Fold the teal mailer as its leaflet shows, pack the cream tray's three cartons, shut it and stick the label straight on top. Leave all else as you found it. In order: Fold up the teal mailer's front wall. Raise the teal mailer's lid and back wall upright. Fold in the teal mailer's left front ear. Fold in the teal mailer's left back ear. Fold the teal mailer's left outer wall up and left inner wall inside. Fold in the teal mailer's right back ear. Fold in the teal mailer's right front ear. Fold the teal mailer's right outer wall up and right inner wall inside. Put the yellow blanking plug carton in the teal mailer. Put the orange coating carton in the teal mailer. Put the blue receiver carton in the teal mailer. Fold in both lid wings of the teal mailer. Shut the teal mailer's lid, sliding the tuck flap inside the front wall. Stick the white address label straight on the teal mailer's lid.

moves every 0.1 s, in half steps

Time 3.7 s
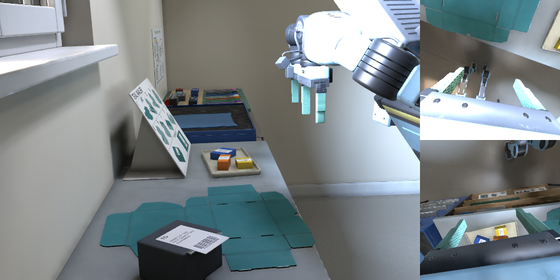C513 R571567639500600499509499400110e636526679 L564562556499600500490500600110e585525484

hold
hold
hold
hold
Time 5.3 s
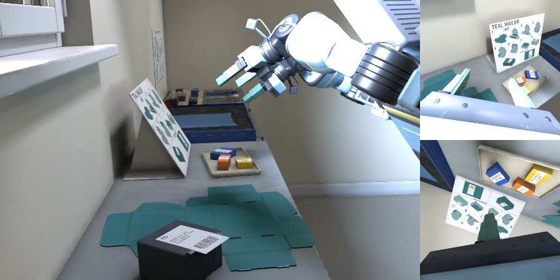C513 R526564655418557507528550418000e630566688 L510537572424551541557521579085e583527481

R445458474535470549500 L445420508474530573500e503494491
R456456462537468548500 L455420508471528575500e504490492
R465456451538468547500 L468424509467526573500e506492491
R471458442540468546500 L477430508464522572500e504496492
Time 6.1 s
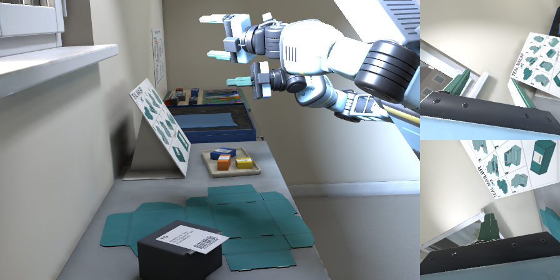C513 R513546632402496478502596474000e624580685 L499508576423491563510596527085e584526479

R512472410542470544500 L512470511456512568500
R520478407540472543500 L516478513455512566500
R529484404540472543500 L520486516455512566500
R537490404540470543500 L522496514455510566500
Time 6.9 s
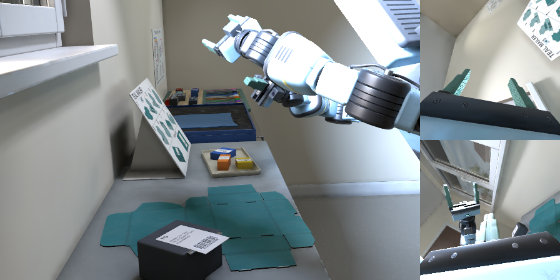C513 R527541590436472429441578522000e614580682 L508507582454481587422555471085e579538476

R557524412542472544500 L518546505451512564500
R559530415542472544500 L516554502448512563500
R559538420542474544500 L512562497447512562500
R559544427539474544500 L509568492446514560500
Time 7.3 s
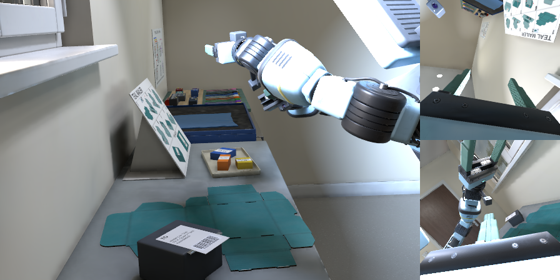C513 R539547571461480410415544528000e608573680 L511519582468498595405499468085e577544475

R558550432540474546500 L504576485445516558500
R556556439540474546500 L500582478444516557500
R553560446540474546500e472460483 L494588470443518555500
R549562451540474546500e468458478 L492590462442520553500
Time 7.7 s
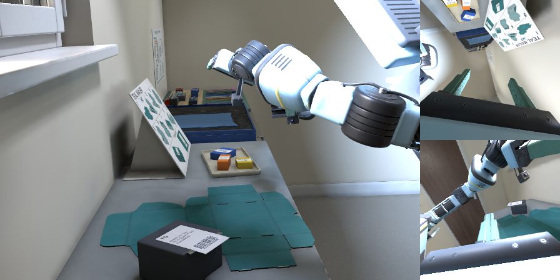C513 R550558558481496402402510519000e601566677 L511535578475523594412454488085e577545474

R543564457540476546500 L488592450440522550500
R541570463540476546500 L483596439437522547500
R536570471540476546500 L480590427435524543500
R529570476538476547500 L479588418433528540500
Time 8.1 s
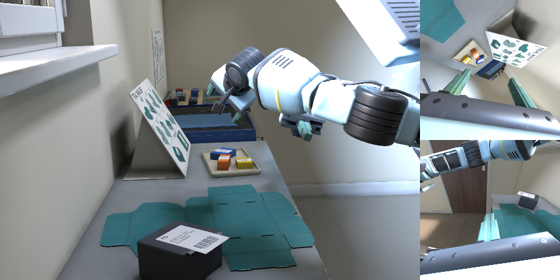C513 R560574548497526404405468494000e594559672 L508558564476558578440428535085e577544472

R522570483539476548500 L477586407430530535500
R513568491541476547500e476444468 L477582397430528528500
R505564497540478546500e478438464 L478574385429530523500e507480500
R502562499537482545500e481444460 L480566372426530518500
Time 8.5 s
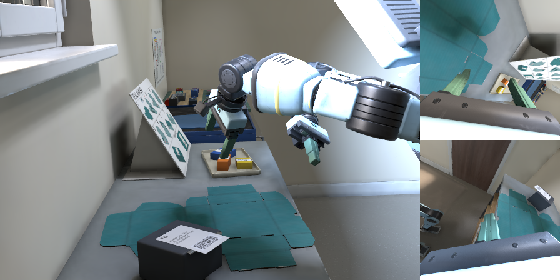C513 R564590545499554416425444465000e589548664 L502576541474586544469449580085e578541472

R501560497525490538500e483462468 L484552364424528512500
R500560493513500527500e483476471 L487548369428526504500
R501546490499508513500e486496483 L485540416452518503500
R507534488489512505500e488530496 L483536468476508507500
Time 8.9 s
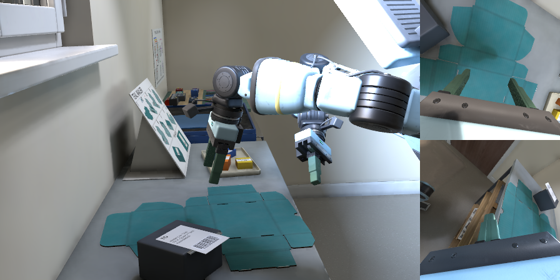C513 R564601544490563423439435455000e585543659 L499585516473596507487489599085e579539472

R508530487487512502500 L483536492486504507500
R506528487486514500500 L482534495488502508500
R504528488482516498500 L479540502493500507500
R504526488479518497500 L481542511497500509500
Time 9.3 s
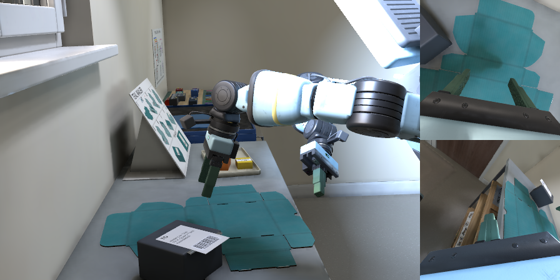C513 R566608541481552417435430471000e583561661 L495594514468595497490500600085e577542474

R506528487476520497500 L479540516498500511500
R506528484475520495500 L478540517499500510500
R505520489481516496500 L482532512500500507500
R502508496492508498500 L492516506
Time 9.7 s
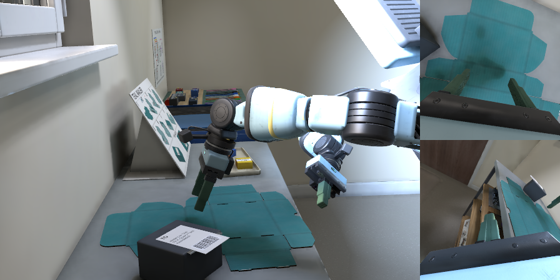C513 R567614538471539413430429492000e587584663 L490602517461592496491500600085e576547477

R500502500
hold
hold
L502532506501500502500
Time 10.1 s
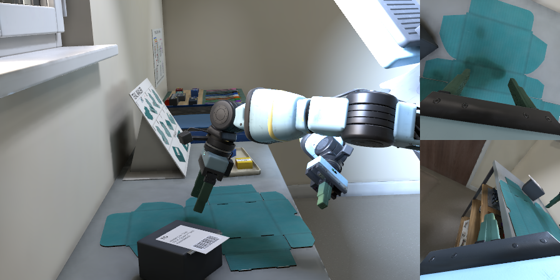C513 R567614538470539413430429493000e587585663 L490603517461592496491500600085e576547477

L504560509499500503500
L503558508
L501534504
L501524502
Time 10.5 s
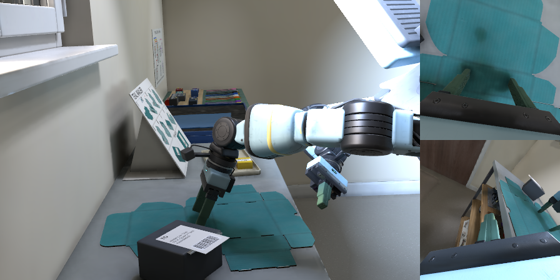C513 R567614538470539413430429493000e587585663 L491613519460591496491500600085e575552477

L504522502502500499500
L515524512502500492500
L532524522504500481500
L543524529505500475500
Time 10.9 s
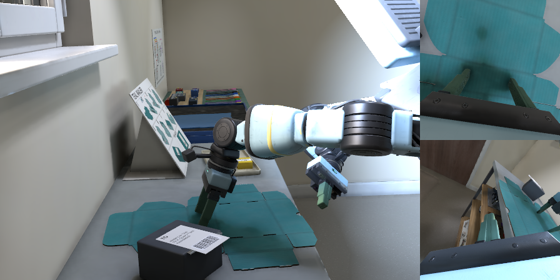C513 R567614538470539413430429493000e587585663 L493614520464593495491501600086e575552478

L547524527505500475500
L548524526507500474500
L548524521507500474500
L532524515
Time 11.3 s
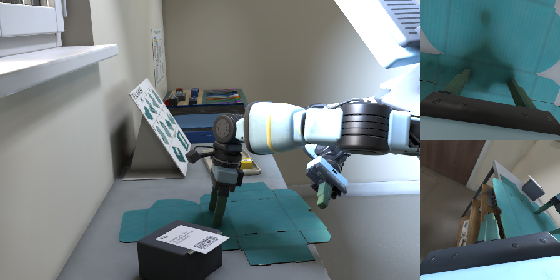C513 R567614538470539413430429493000e587585663 L502614524479598496491502600085e575553480

hold
L509522506
L508522504504498495500
hold
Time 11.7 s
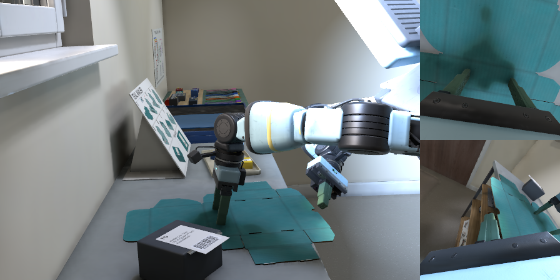C513 R567614538470539413430429493000e587585663 L503614525480598497491501600085e575553480

hold
R496504501
R487528509
R476548514500498500500e521532510
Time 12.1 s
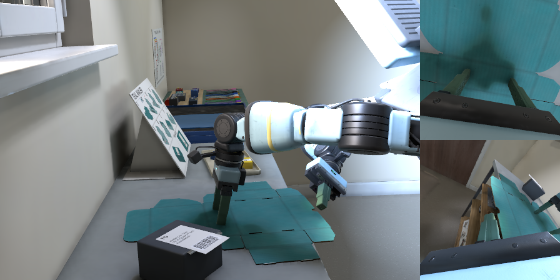C513 R566616539470539413430429493000e588586663 L503614525481598497491502600085e575553480

R466536511e516526509
R462508504e501504502
R471472500e493484500
R484442498e488462503
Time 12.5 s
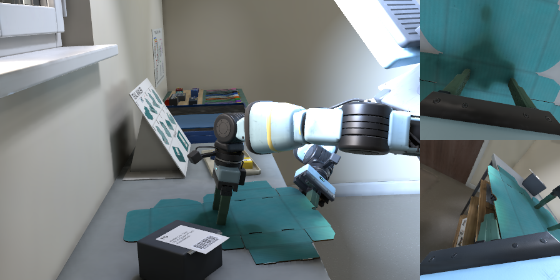C513 R559618540471539413430429492000e589588664 L503614525481598497491502600085e575553480

R483424499e484444501
R474412498e481428501
R462408497e479418494 L505522504504500495500
R451406494e481412489
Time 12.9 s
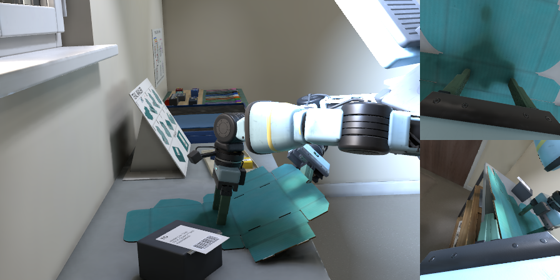C513 R554600540470539413430429493000e586574664 L503614525481598497491502600085e575553481

R441408491e483408485
R438418491e486416483
R461450495e493450490
R490488499
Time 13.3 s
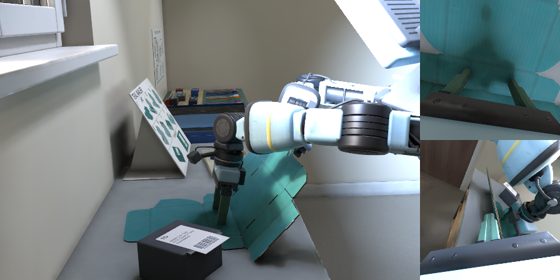C513 R543583538470539413430429492000e583558660 L503614525481598497491502600085e575553481

R522530504
R545562506
R552582506
R547586505 L508516504
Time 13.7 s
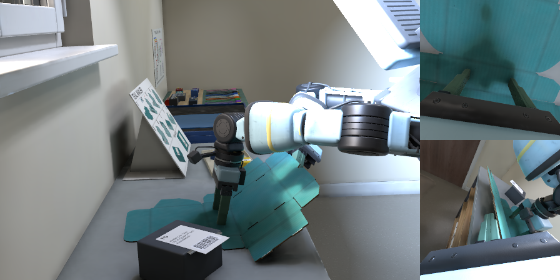C513 R551595539470539413430429492000e584568663 L503614525481598497491502600085e575553481

R541590504 L524490503e503478479
R533586502 L543462500
R520554501 L564458491
R507518500 L581482485502498499500
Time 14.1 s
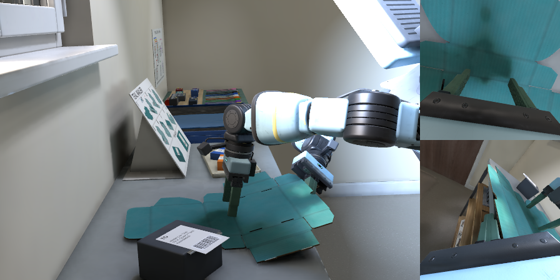C513 R558611540470539413430429493000e588583664 L512609524482598498491500600085e577546472

L566508487
L540528492
L521542498
L507546500
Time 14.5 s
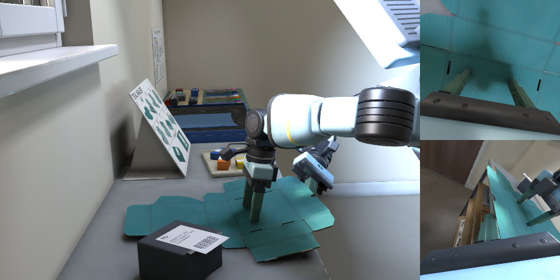C513 R558612540470539413430429492000e588583664 L522612522482598498490500599085e578544464

L504538499
L503534501
hold
hold
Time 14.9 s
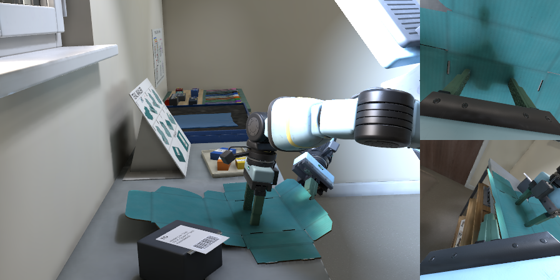C513 R559612540470539413430429492000e588583664 L522614522481598497490501599085e578545464

R492492503507504486500 L504524499499500496500
R486486507513508472500 L506524501495498496500
R476476507516508470500e475424488
R467468508517508472500e475416481 L504524499
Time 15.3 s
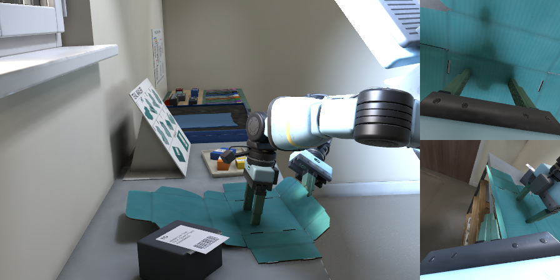C513 R557609541474549417419442491000e584574662 L522614522482598496489502599085e578545465

R456464506517508474500e478424478
R450468504517506474500
R445478503516506473500
R439488502516506473500
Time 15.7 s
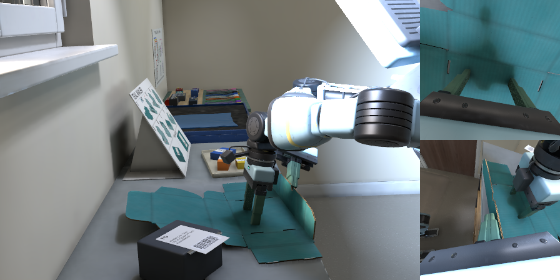C513 R547602541482563425409461489000e579561657 L522614522482598496488502599085e578545465

R436496502516506477500
R440506499514504481500
R447516497509504484500
R455522497505504489500
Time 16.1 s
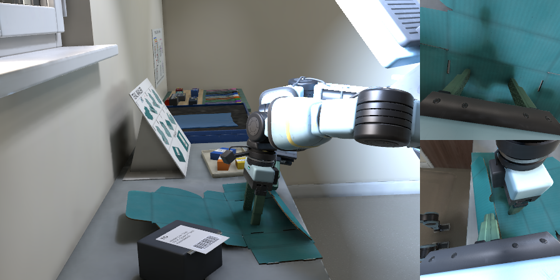C513 R536603541491572431403477488000e574560649 L522614522482598496488502599085e578545465

R462530497504502495500
R466540499503502501500e491514487 L504524499495504496500
R474550501e493512490 Le498502508
R481560503
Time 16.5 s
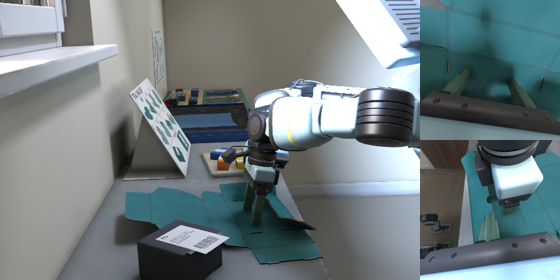C513 R532605540492572431403478488000e573562647 L522614523481598496488502599085e578544465

R482558502
hold
hold
hold
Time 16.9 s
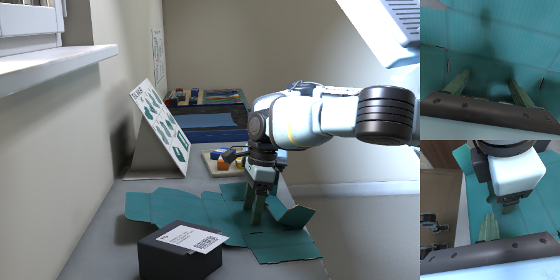C513 R531607540491572431403477489000e572563646 L522614523481598496488502599085e578544465

hold
R491546504
R488550503
hold
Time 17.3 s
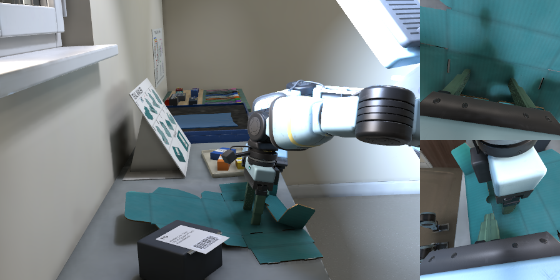C513 R531607540491572432403477488000e572562646 L522614523480598496488502599085e578544465

R488550503
hold
hold
R505508518503502498540
